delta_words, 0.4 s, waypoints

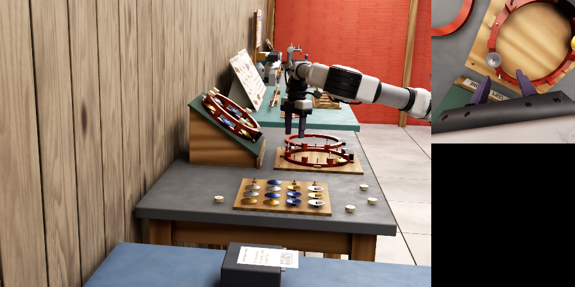R 283 402 1840, -1 100 1, 59 1 -81, 54. Base. Camera 490, 0 23 97, 100 -1 0

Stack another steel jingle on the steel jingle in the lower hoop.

R left 42 up 2 near 146 tipaway 0 B500500500
